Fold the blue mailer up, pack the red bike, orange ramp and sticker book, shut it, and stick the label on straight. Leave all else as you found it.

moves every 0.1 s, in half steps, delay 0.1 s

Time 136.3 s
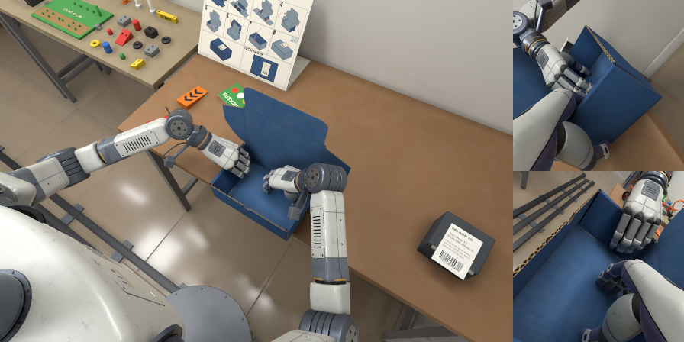C559 R506699341501600501419500558067t515507625i521589625m504589625r488590621l472591608e525669252 L472697364530594513421517559024t515469623i520430625m504431625r488432622l473432609e364662348

L494504509r500504499
L494502509t502487496i500511498
L494500509t502486495i500512497m500512496
Lt502485495i500513497m500513496r500505499
L496500509t501484494
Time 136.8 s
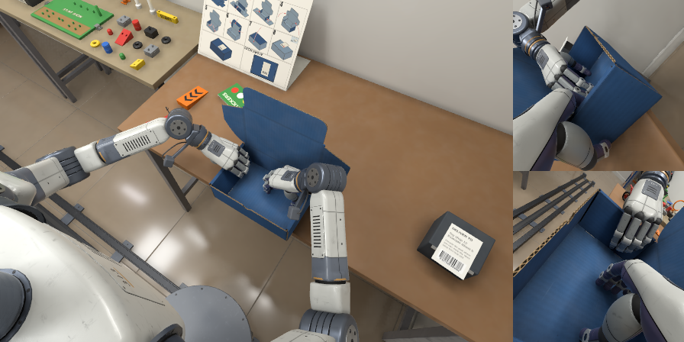C559 R506699341501600501419500558067t515507625i521589625m504590625r488590621l472591608e525669252 L471697364529595513421516559023t515469623i521430625m504431625r487433622l473432609e364662348

L498498508t501483494i500513496
Lt501482494i500514496r501505498
Lt502481493r501506498
Lt502477491i499517495m501516495l500504500
L498498508t502476490i499516495r500504499
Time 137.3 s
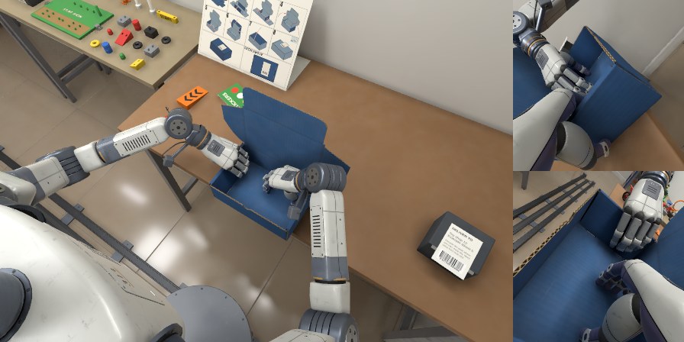C559 R506699341501600501419500558067t515507625i521589625m504590625r488590621l472591608e525669252 L471697364529595513421516559019t515467623i521433624m504434625r488435621l473432609e364662348

Lt502475490i500516495m501514495r500504499l500504500
Lt502474490m501513496l500503500
Lt503474489i500514496r500503499
Lt503473488i499514496m500513496r500503499l500503500
Lt503472487i499513496m500512496r500501500l500503500
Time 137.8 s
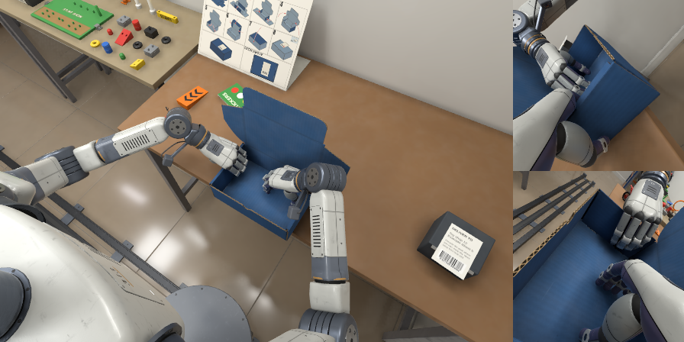C559 R506699342501600501419500558067t515507625i521589625m504589625r488590621l472591608e525669252 L470697365529595514420516558006t516462622i521442623m505442623r488439620l473438609e363662348

Lt502474488l500503500
Lt503471485i499512495m501511495r500501501
L506504501t503470485
L506514501502500498500t503468484i499514495m501513495r500502500l500502499
L504524501503500497500m500513495r500503499
L504534501503500495500
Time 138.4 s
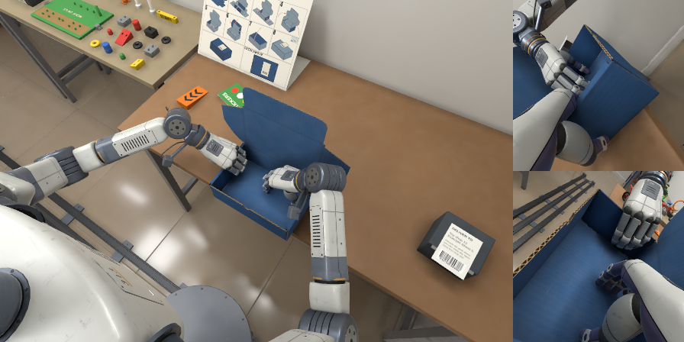C559 R506699341501600501419500558067t515507625i521589625m504589625r488590621l472591608e525669252 L470697365530594515421516559003t515462623i520444623m505444624r488441620l473441609e363662348

L503542503501500494500
L503548503501502496500t505467482i500514493m501511495
L505550503
L505548503
L505538503496500507500
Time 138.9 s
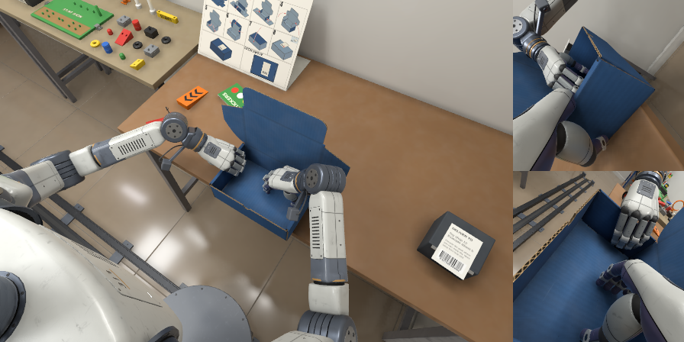C559 R506699341501600501419500559067t514507624i520589625m504590625r488590621l472591608e524669251 L470698365535592517422519560003t514461622i519443623m505443625r487441620l472440609e361663346

L507524504493498511500
L508516502493498511500
L508510502494498509500
L508510502
hold
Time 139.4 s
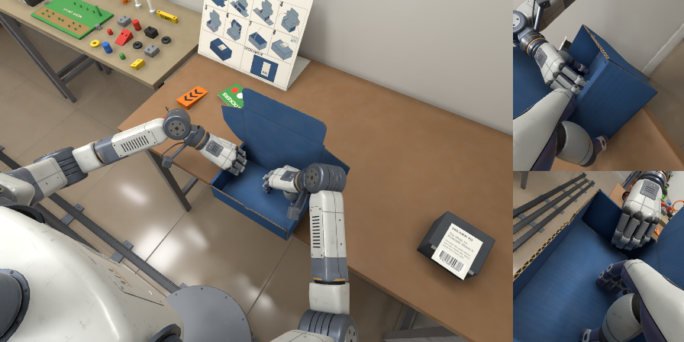C559 R506699341501600501419500558067t514507625i521589625m504589625r488590621l472591608e525669251 L470698365529595515420515559003t514461622i519443623m505443625r487441620l472440609e363662348

hold
R505508495t501497500i500501501m500501501r500501500l500501500
R505484495t500492500i500506501m500506501r500506501l500505498 L506510501
R505450497t500485500i500513500m500511501r500513501l500510495 L506506501
R502416502t500484499i500514499m500515500r500512500 L502502502
R500400502500500500500i500510498r500509499l500507496 L498500502
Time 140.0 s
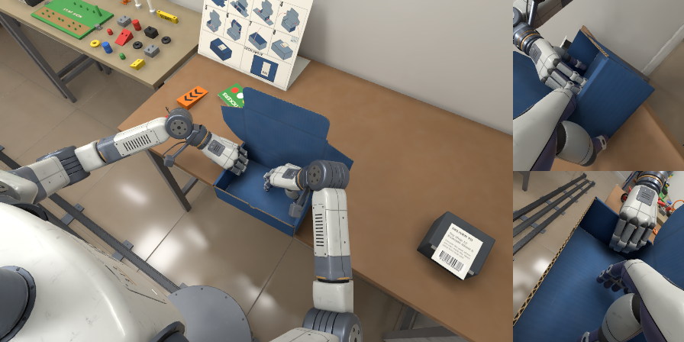C559 R507693341501600499419501558088t515495625i521599626m504598626r488599623l473597606e526668252 L471698365529595514420515559003t515460622i519442623m505443625r487442620l472441609e363662348

R502402500r500505499l499506497 L500500502i501517493
R522412493504502501500t500498499l499506497 L508502512
R545426484508502502500t500499500r500502500 L515502524t503472486i501516494m500511495r500501500
R574448474511504505500 L521502535t502478490i501513495m500510496
R589468469513506505500 L524502540t503474487i501515494m500511495
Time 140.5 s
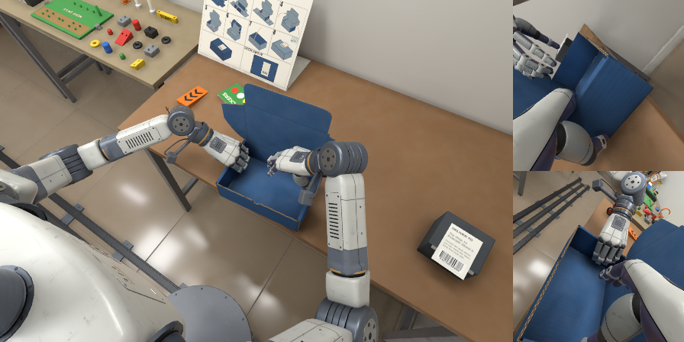C559 R512671339500600503419498559096t515488623i521604625m504606625r488607621l472604603e532662255 L473698368529595514420515558003t516460622i519441624m505443625r487442620l473442608e365662349

R598482467512512511500e522496450 L527502545t503471485i500517493m500512495
R593484472508518518500 L527502545t503469483i500518492m500512494r501502500
R581486477502522525500 L523502542500500500500t503468483i500519492m501514494
R565488484500526529500 L519502533t503471485i500518492m501512494
R553492485495526530500 L512502519t501477489i499515494m501511495r500501500
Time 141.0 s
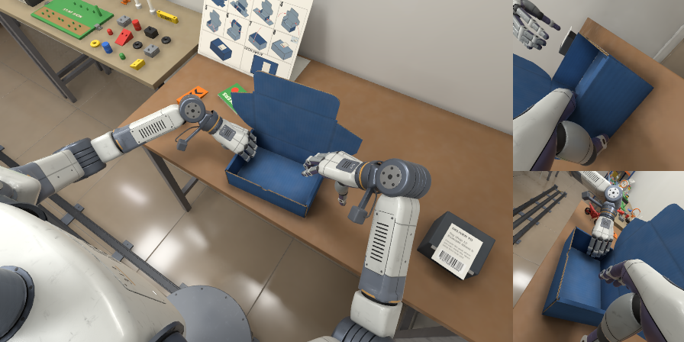C559 R533666333488599511429483569096t515488623i521604625m504606625r488607622l472604602e537660245 L478697378529595514420515559003t516460622i522442624m504443625r488442621l473442608e374660353

R548492488495528532500 L504502509t502473487i499516493m500512495r500502499
R548492488493526531500 Lt503470484i500519492m501513494
R548492488493526531500 Lt501476489i500515494m501511495r500501500
R548492488493526529500 Lt501478491i500514495m501510496
R548492488495528530500 Lt501474488i501516494m500511495
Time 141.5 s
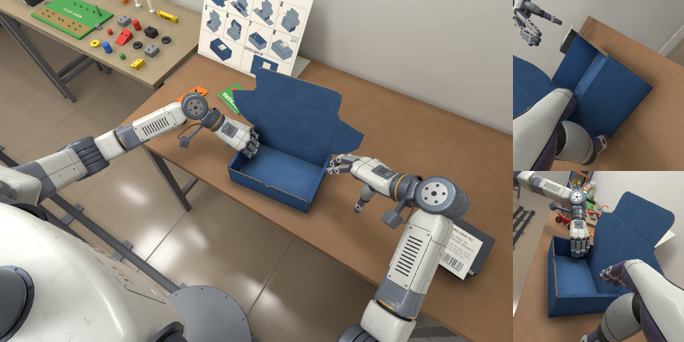C559 R543664329465593512452471583096t515488623i521604625m504606625r488607622l472604602e538660242 L479697380528595514420515559003t516460622i519441624m504443626r488443621l473442608e376660353

R546492488495526530500 Lt501476489i500515494
R546494488495526532500 Lt502472486i500517493m500512494r500502499
R546494488493526531500 Lt501474487
R546494488493526529500 Lt501476489i500515494m501511495
R539492490494522525500 Lt501473486i499517492m502512494
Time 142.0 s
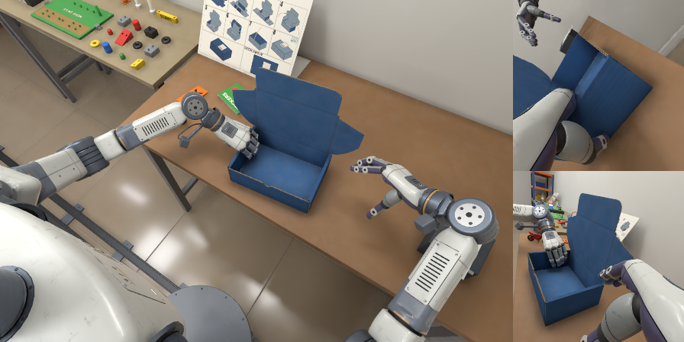C559 R554661327445582518481467592096t515488623i521604625m504606625r488607622l472604602e539660239 L479697380528595514420515558003t516460623i521441625m503443626r488443621l473442608e376660353

R530494493498518520500 Lt502469483i499519491m502513493
R517498496497510512500 Lt502468482i499520490
hold
hold
R500500500500500500500
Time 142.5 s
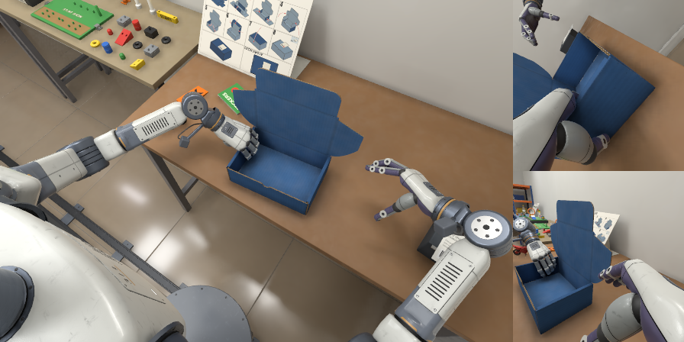C559 R559660325438575522494467594096t515488623i521604625m504606625r488607622l472604602e539659238 L479697380529595514420515558003t517461623i525442624m505444625r488443621l473442608e376660353

R500500500
Lt500482493i496511496m500507498r500501500
Lt500499500i499500500m500501500r500501500
Lt500502500i501498500m500498500r500498500l500498500
Lt500504500i502496500m500496500r500496500l500497500
Lt500511500i501489500m500487500r500488500l500491500
Lt499526500i498477500m500481499r500483501l499481501
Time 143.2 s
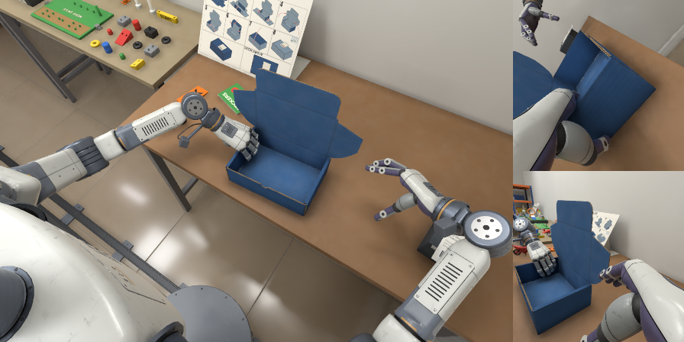C559 R559660325438575522494467594096t515488623i521604625m504606625r488607622l472604602e539659238 L479698380528595514420515558008t517464623i526440624m505441626r488441621l473440608e376660353

Lt499534501i499466500m500471499r500469500l499472500
Lt499536501i499465500m500467500r500468502l498469496
Lt500525500i497477500m500475501r500476501l499476494
Lt500520497i496490499m500483500r500486499l501485494
Lt500511496i497498499m500492499r500491498l501492496
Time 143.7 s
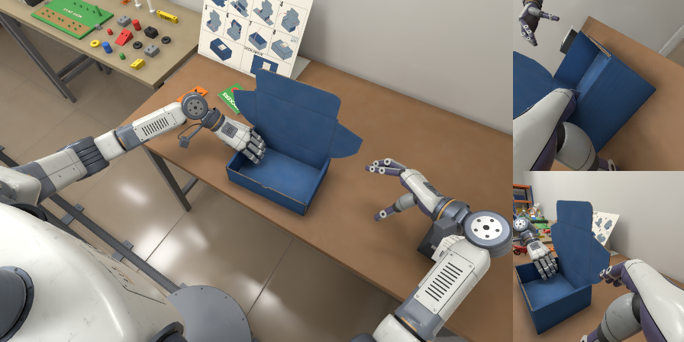C559 R559660325438575522494467594096t515488623i521604625m504606625r488607622l472604602e539659238 L479697380528595514420515559092t515506625i525397625m504402626r488402623l471403606e376660353

Lt500508497
Lt500501500i499499500
Lt500496502
hold
hold
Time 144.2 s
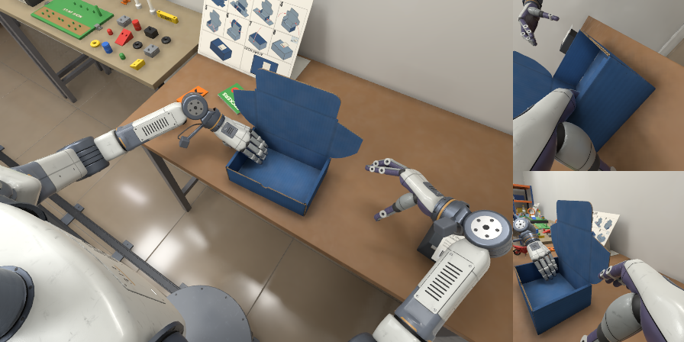C559 R559660325438575522494467594096t515488623i521604625m504606625r488607622l472604602e539659238 L479698380528595514420515558096t515514622i521394624m504394625r488393621l472395602e376660353

hold
hold
L500496500
L500492500
L500478500500498502500
L503462497499492506500
